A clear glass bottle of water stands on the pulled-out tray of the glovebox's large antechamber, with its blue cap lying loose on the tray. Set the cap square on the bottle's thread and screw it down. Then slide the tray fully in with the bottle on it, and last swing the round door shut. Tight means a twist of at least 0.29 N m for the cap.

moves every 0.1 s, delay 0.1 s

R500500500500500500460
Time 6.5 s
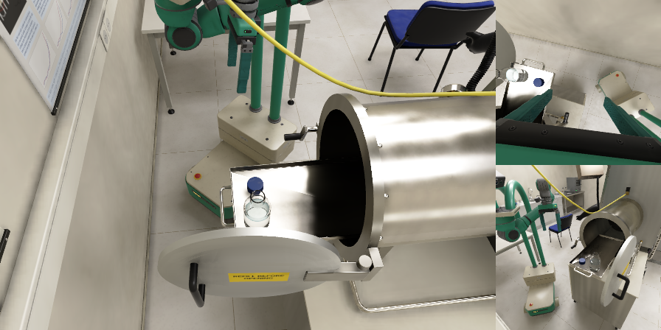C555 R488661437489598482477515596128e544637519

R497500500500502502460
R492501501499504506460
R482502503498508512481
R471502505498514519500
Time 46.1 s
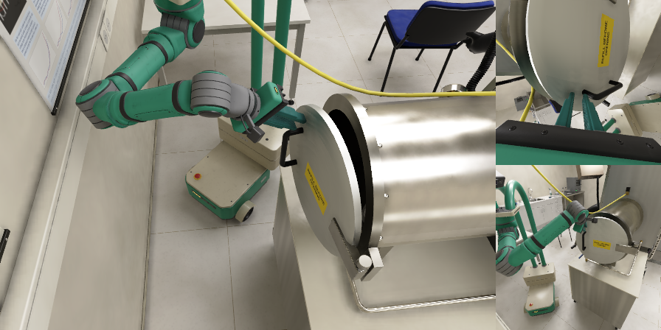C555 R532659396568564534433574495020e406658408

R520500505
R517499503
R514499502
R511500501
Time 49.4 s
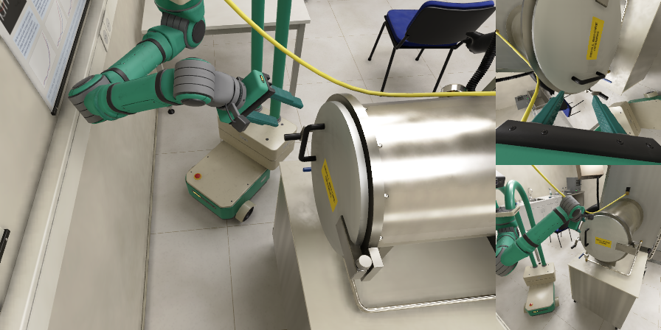C555 R521653397568564535433574494070e398656411

hold
R499500500
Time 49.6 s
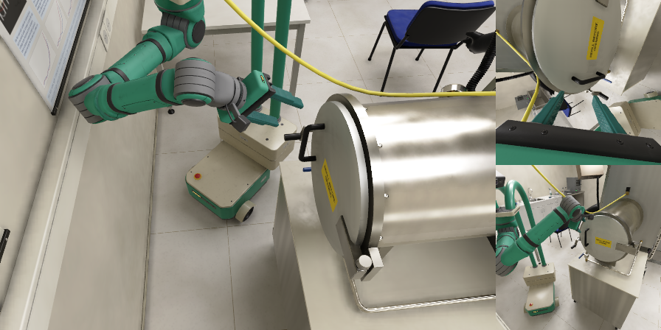C555 R521653397568564535433574494070e398656411

hold
hold
hold
hold
R500499500
hold
hold
hold
R499500500
hold
hold
hold
hold
hold
hold
hold
R501500501
hold
hold
hold
hold
hold
hold
hold
hold
hold
R500500499
R499500499
hold
hold
hold
hold
hold
hold
hold
hold
hold
hold
hold
hold
hold
R501500501
hold
hold
R500499500
hold
R500500500
hold
hold
hold
hold
R499500500
hold
R499500499
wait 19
R501499501
hold
R501500500
hold
R501500501
hold
hold
R498500499
R497500498
hold
hold
hold
hold
hold
hold
hold
hold
R501500501
hold
hold
hold
hold
hold
hold
hold
hold
hold
hold
R502499501
hold
R499500499
hold
R498500499
hold
hold
R501500501
hold
hold
hold
hold
R500500500
hold
hold
hold
hold
hold
hold
hold
hold
hold
hold
hold
hold
hold
hold
hold
hold
hold
R500500500
done
